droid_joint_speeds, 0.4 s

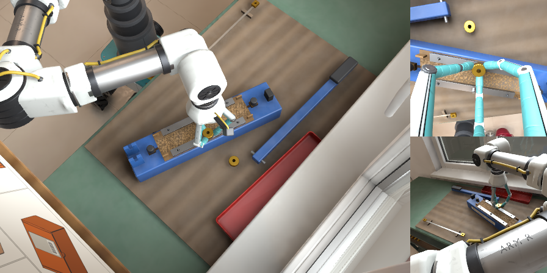R joints 121 59 -108 118 101 -87 -166, 550 -282 100, 0 0 -100, -74 -67 0, 20, tips 0 -16 199, 14 9 199, -13 10 199. Torso joints 243. Base. Camera 818 -594 1136, -24 27 -93, 82 57 -5

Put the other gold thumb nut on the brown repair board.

[0.02, 0.01, 0.01, 0.01, 0.02, -0.02, 0.00, 0.97, 0.000, -0.014, 0.008, 0.018, 0.010, 0.009, -0.016, 0.006, 0.009, 0.000, 0.000, 0.000, 0.000]
